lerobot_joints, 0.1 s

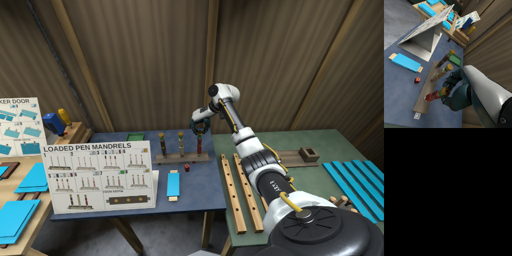R joints 37 35 74 62 -92 -53, 537 -405 1008, 0 0 -100, 63 77 0, 16, tips 14 30 124, 24 62 126, 6 61 125, -10 43 56, -22 41 51. Torso joints 447. Base. Head -33 41. Camera 63 -52 1557, 63 -41 -67, -55 -84 0
{"j1.pos": 36.6, "j2.pos": 35.2, "j3.pos": 74.2, "j4.pos": 61.6, "j5.pos": -92.3, "j6.pos": -53.5, "grip.pos": 17, "thumb_x.pos": 13.9, "thumb_y.pos": 30.1, "thumb_z.pos": 123.9, "index_x.pos": 23.8, "index_y.pos": 61.8, "index_z.pos": 126.0, "middle_x.pos": 5.8, "middle_y.pos": 61.0, "middle_z.pos": 125.1, "ring_x.pos": -9.8, "ring_y.pos": 42.5, "ring_z.pos": 56.1, "little_x.pos": -21.7, "little_y.pos": 41.5, "little_z.pos": 51.2, "t1.pos": 446.9, "forward.pos": 0.0, "left.pos": 0.0, "turn_left.pos": 0.0, "pan.pos": -33.2, "tilt.pos": 41.5}

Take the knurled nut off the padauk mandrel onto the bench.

{"j1.pos": 48.6, "j2.pos": 31.6, "j3.pos": 56.6, "j4.pos": 59.6, "j5.pos": -104.1, "j6.pos": -78.5, "grip.pos": 2, "thumb_x.pos": 16.1, "thumb_y.pos": 43.0, "thumb_z.pos": 120.1, "index_x.pos": 22.2, "index_y.pos": 53.2, "index_z.pos": 123.1, "middle_x.pos": 5.7, "middle_y.pos": 55.1, "middle_z.pos": 122.8, "ring_x.pos": -9.9, "ring_y.pos": 42.8, "ring_z.pos": 56.0, "little_x.pos": -21.3, "little_y.pos": 41.5, "little_z.pos": 51.2, "t1.pos": 446.9, "forward.pos": 0.0, "left.pos": 0.0, "turn_left.pos": 0.0, "pan.pos": -33.1, "tilt.pos": 41.5}
